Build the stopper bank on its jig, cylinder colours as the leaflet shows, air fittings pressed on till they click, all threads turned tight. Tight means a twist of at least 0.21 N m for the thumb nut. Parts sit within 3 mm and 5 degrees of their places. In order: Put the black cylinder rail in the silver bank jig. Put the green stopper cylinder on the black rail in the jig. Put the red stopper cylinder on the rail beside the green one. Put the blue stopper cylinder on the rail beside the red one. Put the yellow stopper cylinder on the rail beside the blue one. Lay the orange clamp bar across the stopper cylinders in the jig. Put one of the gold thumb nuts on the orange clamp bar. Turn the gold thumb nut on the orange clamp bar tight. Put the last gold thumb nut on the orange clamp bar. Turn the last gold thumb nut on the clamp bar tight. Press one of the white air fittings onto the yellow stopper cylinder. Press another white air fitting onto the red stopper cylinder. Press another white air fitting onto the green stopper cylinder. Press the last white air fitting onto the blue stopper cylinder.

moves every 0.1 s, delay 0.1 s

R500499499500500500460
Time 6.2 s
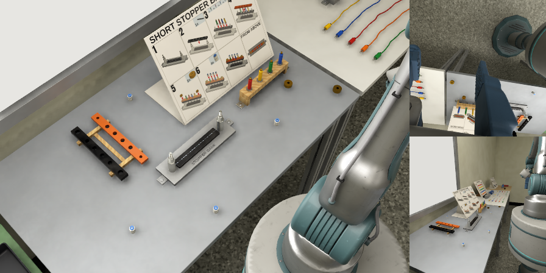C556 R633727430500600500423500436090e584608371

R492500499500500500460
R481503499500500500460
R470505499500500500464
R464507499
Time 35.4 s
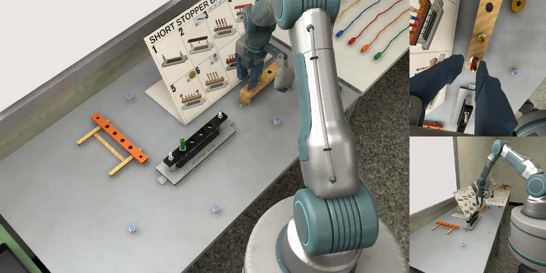C556 R536778489500600500571500429027e547644424

R499507499
R498503500
hold
R500499499
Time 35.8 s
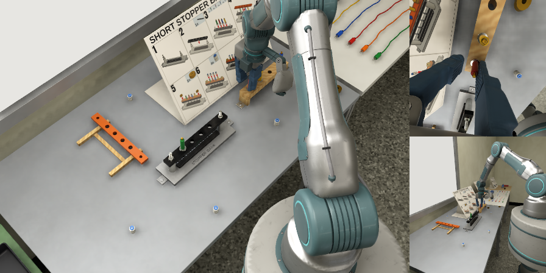C556 R535781489500600500571500429027e546647426

R500499499500500500473
hold
hold
R500499498
hold
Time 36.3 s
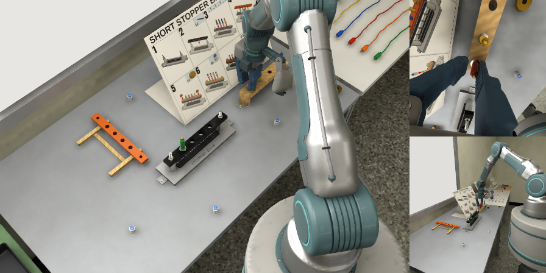C556 R535782489500600500571500429011e546647426

hold
hold
hold
R500495499
R500490499
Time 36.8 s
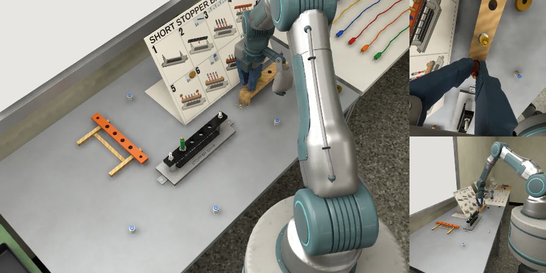C556 R535782489500600500571500429010e546647426

R500482499
R500474498
R499464493
R497460485
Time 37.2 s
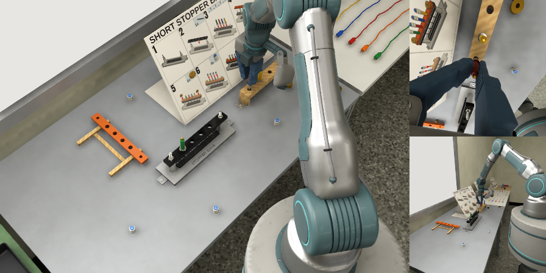C556 R535773489500600500571500429010e547643423

R491468470499500499500
R484481457498500498500
R479491451498500498500
R477495451497500498500
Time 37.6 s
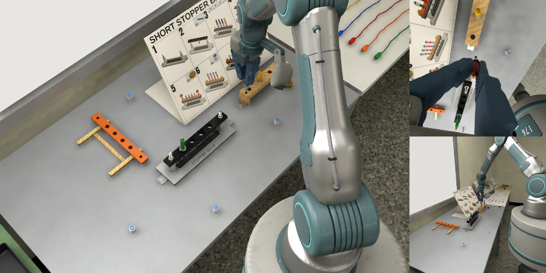C556 R530762475502600499571498429010e545631413

R474496452497500498500
R470496454497500498500
R466496456497500498500
R464496459497500498500
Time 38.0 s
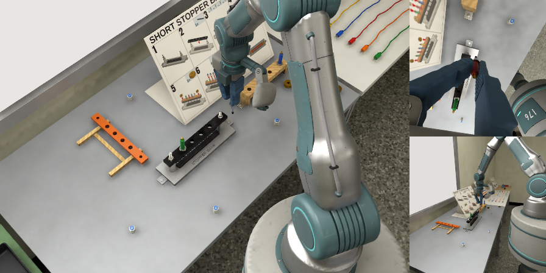C556 R519761456505600496571494429010e538624403

R460496463497500498500
R457497468
R456499474498500499500
R458501480498500499500
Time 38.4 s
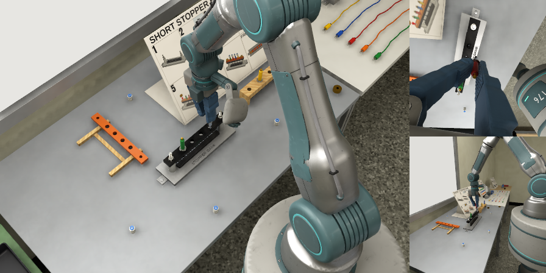C556 R502760441508599493570490430010e529622396

R469505488
R484508494
R495506499
hold
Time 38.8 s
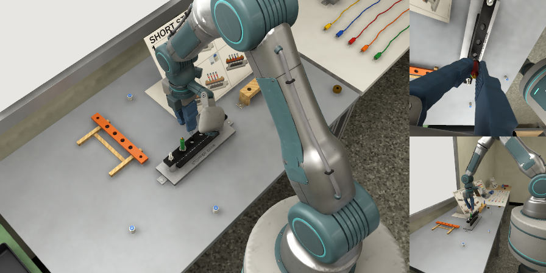C556 R490763437509599492570488430010e521625395

hold
hold
R500499499
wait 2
R501499500
hold
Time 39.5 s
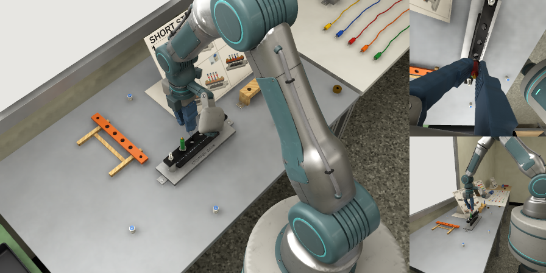C556 R490763437509599492570488430010e520625395

R501499499
hold
hold
R501503498
R502508497499500501500
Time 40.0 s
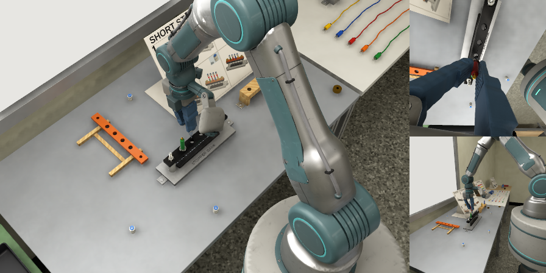C556 R490763437509599492570488430010e520625395

R502512497
R502512498
R501511498
R501508498
